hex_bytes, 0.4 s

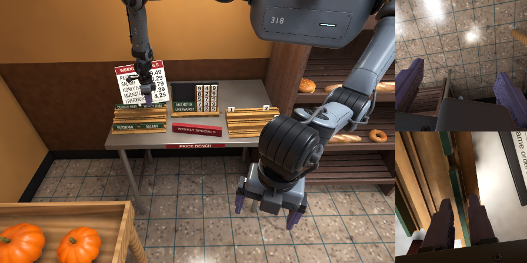R -275 757 1071, 0 100 0, -4 0 100, 22. L 131 466 254, 0 100 0, -94 0 34, 94. Base. Camera 857, -1 68 74, 100 2 0

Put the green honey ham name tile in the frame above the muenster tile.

7FE7F686E800800800FFF800800800800800800000800800800
